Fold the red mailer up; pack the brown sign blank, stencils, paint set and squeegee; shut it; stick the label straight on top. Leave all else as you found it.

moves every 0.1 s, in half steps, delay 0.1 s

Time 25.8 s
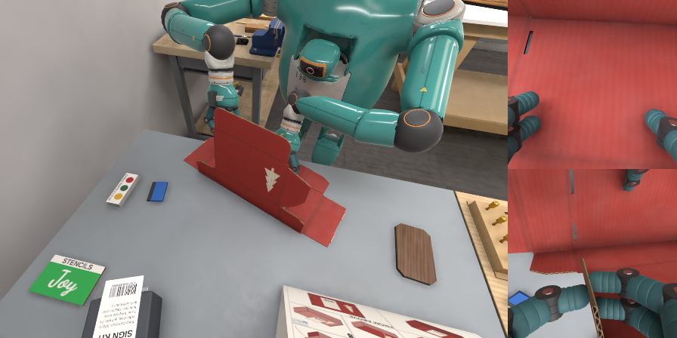C551 R483613370500595468585483449000t500490629i512504630m488507630e445568453 L521646365473582450416505554093t500555645i512446647m488446647e588580342

R446494422510504500500 Lm500502501
R444504420503502508500
R444514420494502513500
R449524425488502514500
R455530435484502513500
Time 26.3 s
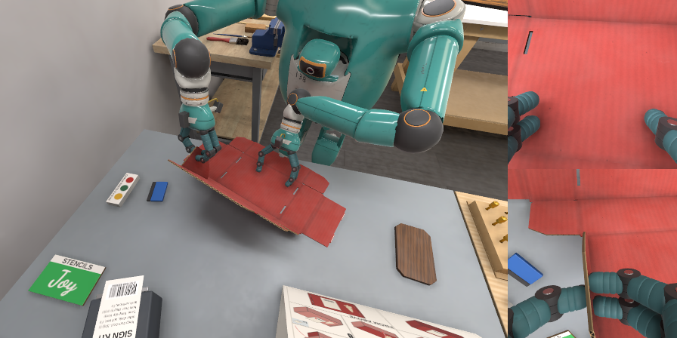C551 R467614347493596473584491447000t500490628i512505629m488506632e453565435 L521646365473582450416505554093t500555646i512446647m488446647e588580342

R468526453486502511500 Lt500502500
R484514476
hold
hold
Rt500512492i500490495m500489491 Lm500502500
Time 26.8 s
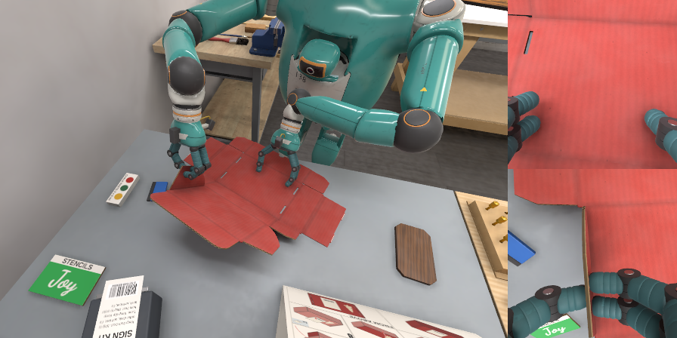C551 R464618341489594467584491447000t500490628i512505629m488505632e455567433 L521646365473582450416505554093t500555646i512446647m488446647e588580342

L508506501503498495500t500492500i500507500m500508500
L515472506507498493500t500488498i500511499m500512498
L520436509509498492500i500511498m500512496
Ri500491496m500489491 L520416509509500494500t500492497i500504500m500505499
L522436512512488500500t500496496i500509490m500509489
